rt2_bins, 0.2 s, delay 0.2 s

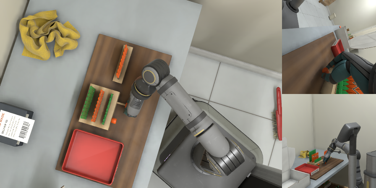R 415 67 37, 33 15 -93, -40 92 0, 7, tips 13 25 104, 13 51 105, 5 38 54. Camera 334 93 1268, 6 -7 -100, -76 -65 0

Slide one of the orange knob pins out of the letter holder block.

0 126 128 127 128 128 128 255 128 128 128 128 128 128 128 128 128
